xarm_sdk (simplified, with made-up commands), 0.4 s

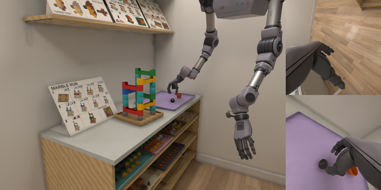R 113 -478 825, 1 0 -100, 24 -97 0, 50, tips 15 14 124, 23 79 125, 5 79 125, -11 40 66, -27 38 59. L 323 353 746, -40 37 -84, -91 -28 31, 96, tips 15 12 123, 26 -105 124, 5 -106 125, -16 -106 122, -40 -102 103. Base. Camera 1189 841 1224, -49 -84 -24, -86 51 0
right.set_servo_cartesian([112.7, -477.9, 825.1, -179.9, -0.3, 13.9])
right.set_gripper_position(444)
right.move_thumb(14.7, 14.2, 124.4)
right.move_index(23.4, 79.3, 125.4)
right.move_middle(5.0, 79.3, 125.4)
right.move_ring(-11.3, 40.2, 66.1)
right.move_little(-27.0, 37.5, 59.1)
left.set_servo_cartesian([322.9, 352.7, 746.2, 159.8, 26.5, -82.4])
left.set_gripper_position(850)
left.move_thumb(15.0, 12.0, 123.1)
left.move_index(25.9, -105.4, 124.4)
left.move_middle(5.0, -106.2, 125.3)
left.move_ring(-16.1, -106.3, 121.7)
left.move_little(-39.7, -102.0, 103.2)
base.move(0.0, 0.0, 0.0)

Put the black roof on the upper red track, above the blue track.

right.set_servo_cartesian([110.7, -479.5, 823.4, -179.8, -0.4, 13.3])
right.move_thumb(14.9, 14.8, 124.6)
right.move_index(23.0, 78.6, 125.6)
right.move_middle(5.0, 78.5, 125.7)
right.move_ring(-11.3, 40.2, 66.4)
right.move_little(-27.3, 37.4, 58.9)
left.set_servo_cartesian([323.0, 352.4, 746.1, 159.8, 26.5, -82.4])
base.move(0.0, 0.1, 0.0)
